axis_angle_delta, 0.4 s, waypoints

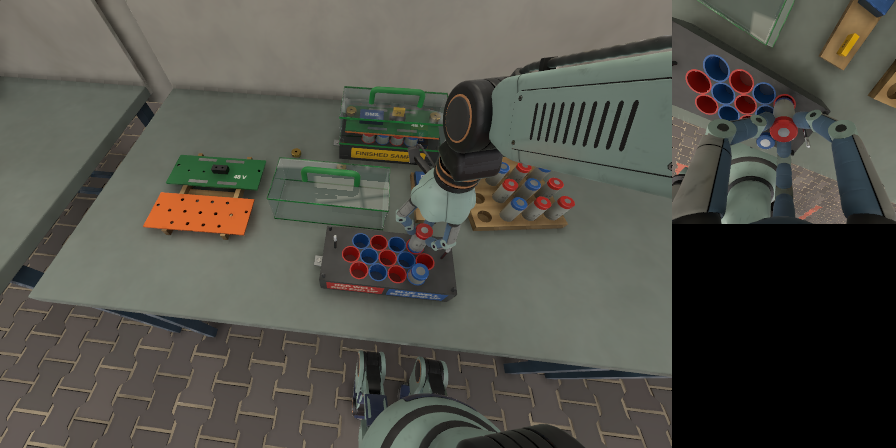R 309 83 977, -1 0 -100, 1 -100 0, 26, tips 0 -21 146, 18 10 146, -19 11 146. Base. Camera 45 218 1417, 50 6 -86, 12 -99 0

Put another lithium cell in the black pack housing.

position: 0.1 0.0 -1.1; gripper: 1.1; thumb: 0.0 1.5 -0.7; index: -1.9 -1.0 -1.0; middle: 1.8 -1.1 -1.0
base: 0.0 0.0 0.0
